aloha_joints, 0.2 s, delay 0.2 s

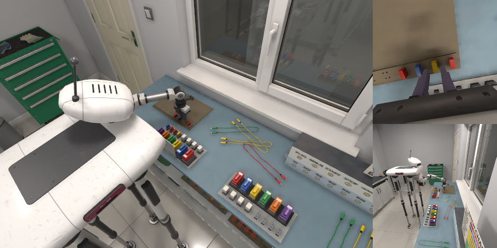R joints -81 93 94 113 89 84 -31, 656 188 65, 1 0 -100, -2 -100 0, 26. Torso joints 592. Base. Camera 6 -587 1127, 43 51 -75, 67 -73 -10
[-1.415, 1.630, 1.645, 1.977, 1.549, 1.466, -0.543, 0.23, 0.592, 0.000, 0.000, 0.000]

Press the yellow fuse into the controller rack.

[-1.413, 1.621, 1.660, 1.977, 1.564, 1.456, -0.544, 0.23, 0.592, 0.000, 0.000, 0.000]
